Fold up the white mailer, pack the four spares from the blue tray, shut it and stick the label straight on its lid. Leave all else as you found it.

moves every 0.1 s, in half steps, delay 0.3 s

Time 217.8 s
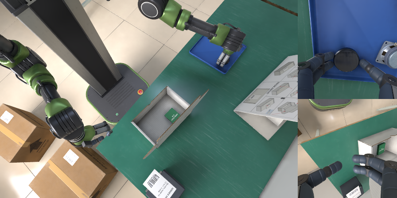C570 R436680273543589513570458558019t500481629i512518631m488518630e366635338 L581706374500600500564500577055t500535645i512463646m488463646e493623392

Lt500495499i500503500m500503500
Lt500491498i500506499m500505499
L496500502t500490498i500507499m500506499
L496494502i500508499m500507499
L498484502
L498464502
L500446500
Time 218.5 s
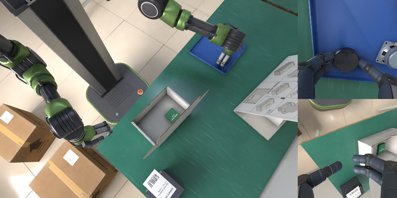C570 R436680273543590513570458558019t500481629i512518631m488518630e366635338 L581706374500600500564500577051t500533645i512464646m488465646e493623392

L498452500
hold
hold
hold
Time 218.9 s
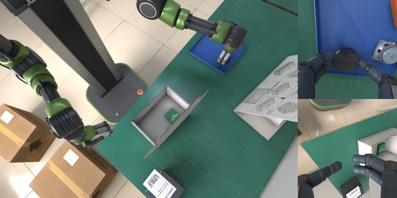C570 R437680273543590513570458558019t500481629i512518631m488518630e366635338 L581700374500600500564500577051t500533645i512464646m488465646e492624393

hold
L462478474498502500500
L424458446496502498500
L392444424494504496500
L382442416492504496500
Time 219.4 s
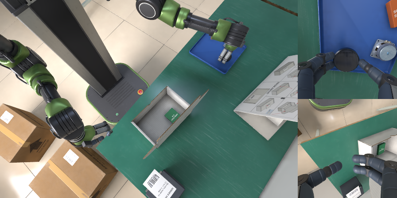C570 R437680273543590513570458558019t500481629i512518631m488518630e366635338 L581698374500600500564500577051t500533645i512465646m488465646e491625393

L380444413492504498500
L378450411492504498500
L378456411492504498500
L378460409492504498500
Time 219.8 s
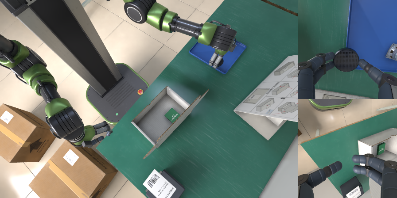C570 R436680273543590513570458558019t500481629i512518631m488518630e366635338 L564690362502600497565501576051t500533645i512465646m488465646e479630394

L376464409490504498500
L376468407490504498500
L374474409490504498500
L374478407492504498500
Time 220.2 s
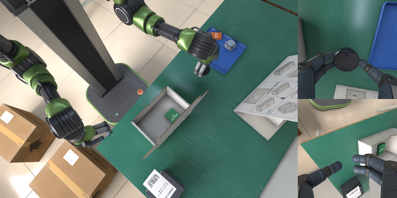C570 R436680273543590513570458558019t500481629i512518631m488518630e366635338 L545683347504600492567503574051t500533645i512465646m488465646e468633395

L374484407492504498500
L376488407492504498500
L378498409490504498500
L384512416492504500500
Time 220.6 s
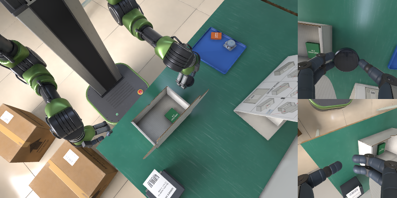C570 R436680273543590513570458558019t500481629i512518631m488518630e366635338 L525678331506599487569505573051t500533645i512465646m488465646e461634396

L402536426504504504500
L422562440516504508500
L450592458526502510500
L470612476528500512500
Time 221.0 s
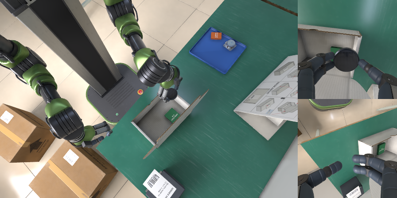C570 R436680273543589513570458558019t500481629i512518631m488518630e367635338 L505679316507598483570507571051t500533645i512465646m488465646e458634394

L486606490522500508500
L494586498
L498560502
L498542502
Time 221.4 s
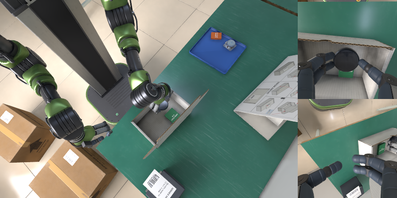C570 R436680273543589513570458558019t500481629i512518631m488518630e367635338 L497694309501600497571501571051t500533645i512465646m488465646e459631383

L498528502
L500518502t500494499i500506499m500505499
Lt500498500i500502500m500502500
Lt500501500i500499500m500499500
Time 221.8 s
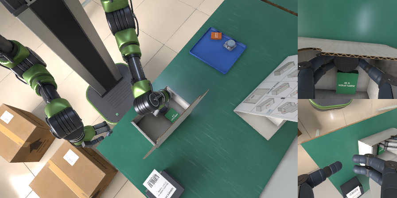C570 R436680273543589513570458558019t500481629i512518631m488518630e366635338 L496704309500600500571499571051t500533645i512465646m488465646e460629378

Lt500502500i500498500m500498500
Lt500503500i500496500m500496500
Lt500504500i500495500m500495500
Lt500506500i500494500
Lm500496500
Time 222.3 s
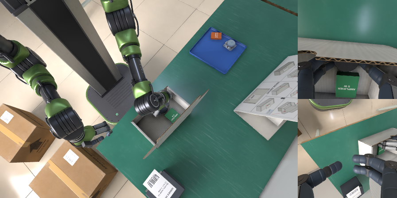C570 R436680273543589513570458558019t500481629i512518631m488518630e366635338 L497706309500600500571500571055t500535645i512463646m488464646e460629377

Lt500503500i500496500
hold
hold
Li500499500
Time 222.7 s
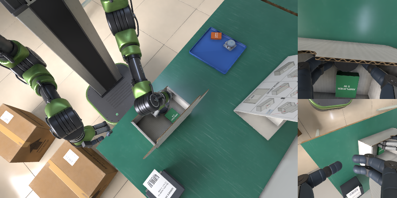C570 R436680273543589513570458558019t500481629i512518631m488518630e366635338 L497706309500600500571500571065t500541645i512458646m488459646e460629377

Li500501500
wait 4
L500500504
hold
hold
hold
L500448502i500501501m500501501
L500398504496500500500
L506366512480500494500i500502500m500502500
L514368530464498488500t500497500i500504500m500504500
L532392556466492488500i500505500m500504500
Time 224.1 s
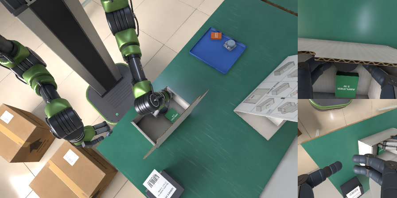C570 R436680273543589513570458558019t500481629i512518631m488518630e366635338 L497705310500600500571500571066t500541645i512457646m488458646e460629378

L554414580478486492500t500497500i500502500m500502500
L574442600494480498500t500493499i500505499m500505499
L588462616502478502500t500498500i500501500m500501500
L595476626506478504500t500501500i500501500m500501500
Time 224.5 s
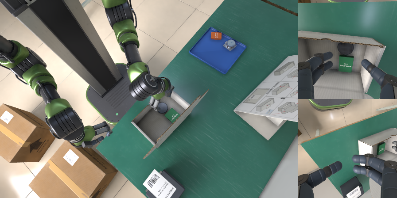C570 R436680273543589513570458558019t500481629i512518631m488518630e366635338 L499684313505599486570507571061t500539645i512461647m488461647e457633390

L597484630508478504500
L599488632508476504500
L597494634508476504500
L599498634508476504500
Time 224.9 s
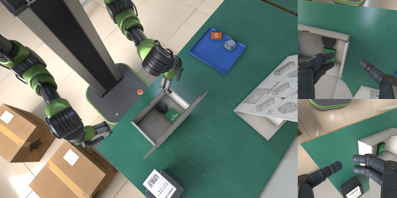C570 R436680273543589513570458558019t500481629i512518631m488518630e367635338 L512676330507599484562509578056t500536645i512463646m488463646e456635400

L599502634508476504500
L599506634508476504500
L599510634508476502500
L599514634508476502500
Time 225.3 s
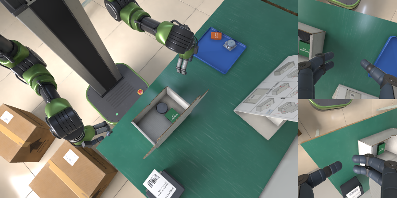C570 R436680273543589513570458558019t500481629i512518631m488518630e367635338 L528675352505599489551507586058t500538645i512463646m488463646e457635404

L599518632508476502500
L601522632508476504500
L599528630508478504500
L595534626508478504500
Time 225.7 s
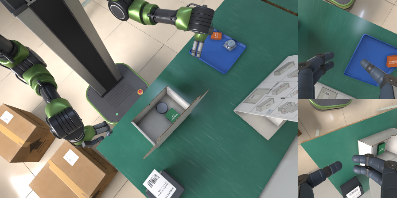C570 R436680273543589513570458558019t500481629i512518631m488518630e367635338 L544676374503600493538505592058t500538645i512463646m488463646e461634404

L589542620508478502500
L576552602506482502500
L558558580506486500500
L536556548
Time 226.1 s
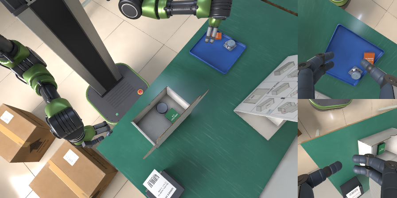C570 R436680273543589513570458558019t500481629i512518631m488518630e367635338 L561681396501600497526503597058t500538645i512463646m488463646e472633403

L516546522
L504528506
L498514500
L498504500500500500500
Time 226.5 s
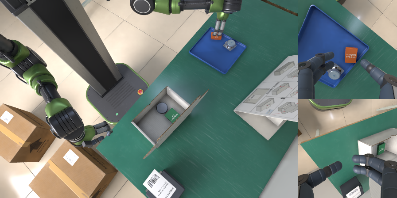C570 R437679273543590513570458558019t500481629i512518631m488518630e366635338 L571690410500600500517500599058t500538645i512463646m488463646e483630405

hold
hold
hold
hold
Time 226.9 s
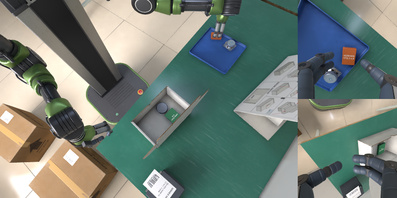C570 R436680273543590513570458558019t500481629i512518631m488518630e366635338 L572694411500600500517500599058t500538645i512463646m488463646e484629405

hold
L496496498
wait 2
L498498500
hold
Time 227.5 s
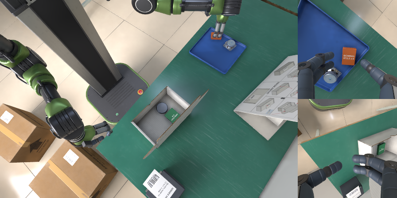C570 R436680273543590513570458558019t500481629i512518631m488518630e367635338 L572694411500600500517500599058t500538645i512463646m488463646e484629405

hold
L498524502
L498546502
L498560502
L498556500
L498544500
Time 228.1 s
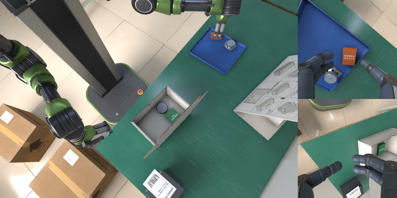C570 R436680273543590513570458558019t500481629i512518631m488518630e367635338 L572695411500600500517500599058t500538645i512463646m488463646e484629405

L498530500t500496500i500504500m500504500
L498516504t500497500i500502500m500502500
L498506506t500494500i500505500m500505500
Lt500499500i500501500m500501500
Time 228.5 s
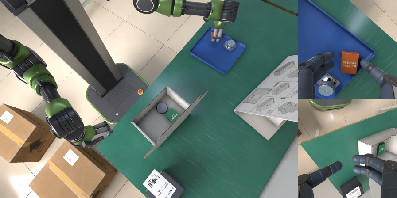C570 R437680273543590513570458558019t500481629i512518631m488518630e367635338 L572704411500600500517500599058t500538645i512463646m488463646e486629405

Lt500496500i500504500m500504500
Lt500493499i500507499m500507499
hold
L498500502t500492498i500507499m500508499
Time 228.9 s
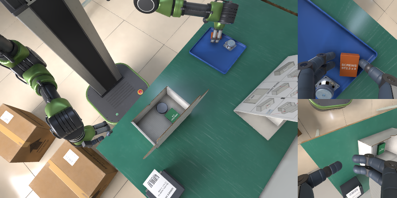C570 R436680273543589513570458558019t500481629i512518631m488518630e366635338 L572706412500600500517500599050t500533645i512466646m488466646e486628405

L498500502t500493499i500507500m500507500
Li500507499
L498496502t500494499i500507499m500506499
L498490502t500494499i500507499m500506499
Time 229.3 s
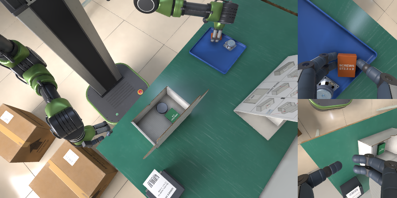C570 R436680273543590513570458558019t500481629i512518631m488518630e366635338 L572706412500600500517500599038t500527644i512471646m488472646e486628405

L498474500t500493499m500506499
L498452500
L498448500
L498460500
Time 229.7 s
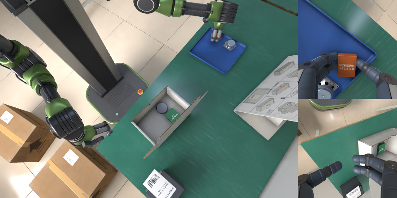C570 R436680273543590513570458558019t500481629i512518631m488518630e366635338 L572706412500600500517500599036t500526644i512473646m488474646e486628405

hold
hold
hold
L474482460498506498500
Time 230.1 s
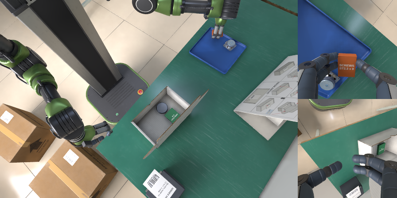C570 R436679273543590513570458558019t500481629i512518631m488518630e367635338 L572699412500600500517500599036t500526645i512473646m488474646e484629405

L446468418498510496500
L422456384498516496500
L417452372498518496500
L415454372496518496500
